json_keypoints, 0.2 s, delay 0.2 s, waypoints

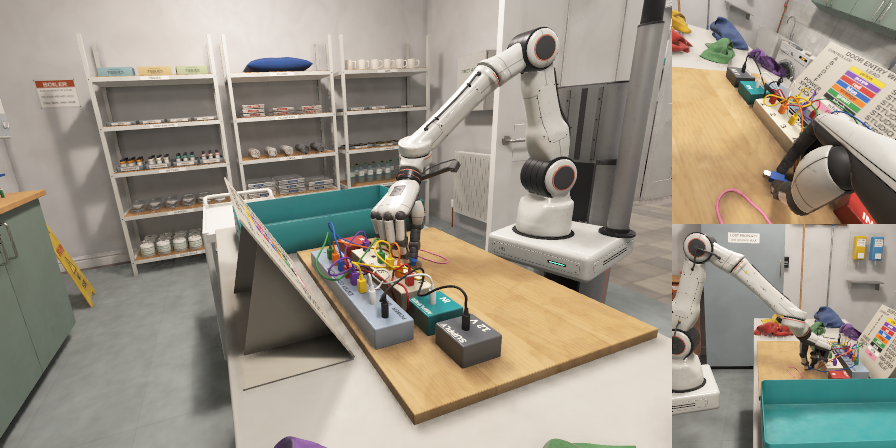R 581 -64 41, 2 19 -98, 96 26 7, 0, tips 21 50 176, 23 81 178, 9 61 101, -14 57 90, -30 56 80. Base. Camera 1194 536 388, -53 -80 -29, -82 57 -6
{"arm": {"points": [578.5, -86.0, 158.6, 571.1, -66.3, 40.0, 590.4, -61.2, 41.4], "thumb": [21.0, 50.0, 176.0], "index": [22.7, 80.8, 177.6], "middle": [9.2, 61.0, 100.8], "ring": [-13.7, 57.0, 89.8], "little": [-29.7, 56.1, 80.4]}, "base": [0.0, 0.0, 0.000]}

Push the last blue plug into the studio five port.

{"arm": {"points": [578.7, -86.2, 158.9, 571.4, -66.5, 40.3, 590.7, -61.4, 41.7], "thumb": [22.2, 64.2, 171.3], "index": [24.5, 68.5, 173.3], "middle": [9.3, 61.5, 93.5], "ring": [-14.1, 57.9, 83.1], "little": [-29.7, 58.1, 75.0]}, "base": [0.6, -0.8, 0.000]}
